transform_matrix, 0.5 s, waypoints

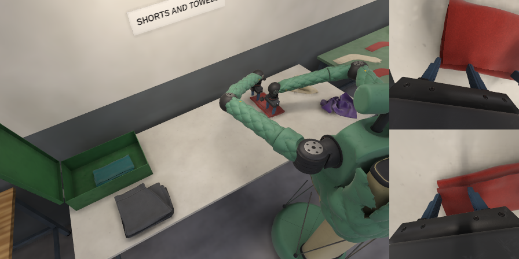R 742 99 45, 0 0 -100, 97 22 0, 63. L 925 149 43, 0 1 -100, -98 -22 0, 61. Base. Camera -415 779 1317, 66 -5 -75, -19 -98 -11
right matrix: -0.225 0.974 -0.001 0.742 0.974 0.225 0.001 0.099 0.001 -0.001 -1.000 0.045; gripper: 0.063
left matrix: 0.217 -0.976 -0.004 0.925 -0.976 -0.217 0.005 0.149 -0.006 0.003 -1.000 0.043; gripper: 0.061
base: 0.000 0.000 0.000

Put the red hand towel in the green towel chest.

right matrix: -0.224 0.970 0.090 0.735 0.975 0.223 0.017 0.071 -0.004 0.091 -0.996 0.076
left matrix: 0.217 -0.971 -0.098 0.939 -0.976 -0.217 -0.015 0.118 -0.007 0.099 -0.995 0.075
base: 0.000 0.000 -0.001
